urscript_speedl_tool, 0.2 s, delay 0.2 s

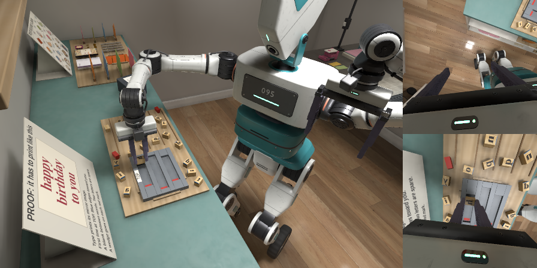R -192 708 713, 0 100 0, 92 0 40, 29. L 366 444 538, 0 100 0, -77 0 64, 128. Base. Camera 779, 3 63 77, 100 -5 0

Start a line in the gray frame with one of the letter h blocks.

speedl(in_tool([0.000, -0.001, 0.032, 0.00, 0.00, 0.00]), a=5) # right
rq_move(255) # right
speedl(in_tool([0.000, 0.000, 0.000, 0.00, 0.00, 0.00]), a=5) # left
rq_move(0) # left
set_base([0.000, 0.000, 0.00])
